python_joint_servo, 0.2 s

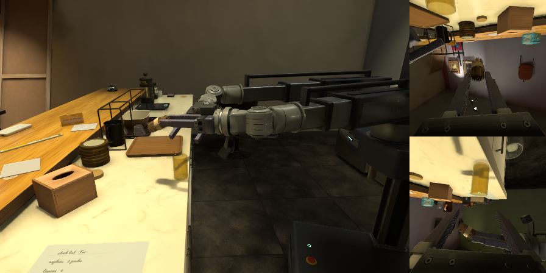R joints -29 125 156 62 -55 -73, 681 380 125, 15 91 -39, -99 16 0, 80. L joints 38 60 52 84 -43 -83, 689 469 201, 99 -8 -7, 7 100 -5, 31. Torso joints 549. Camera 413 1062 378, 27 -91 -33, -96 -28 -1
right.servo_j([-0.510, 0.125, 0.156, 1.075, -0.959, -1.274])
right.gripper.move(0.080)
left.servo_j([0.666, 0.060, 0.052, 1.469, -0.745, -1.448])
left.gripper.move(0.031)
torso.move(0.549)

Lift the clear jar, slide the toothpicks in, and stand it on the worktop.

right.servo_j([-0.508, 0.125, 0.156, 1.095, -0.956, -1.286])
left.servo_j([0.666, 0.059, 0.052, 1.491, -0.744, -1.465])
left.gripper.move(0.028)
torso.move(0.521)
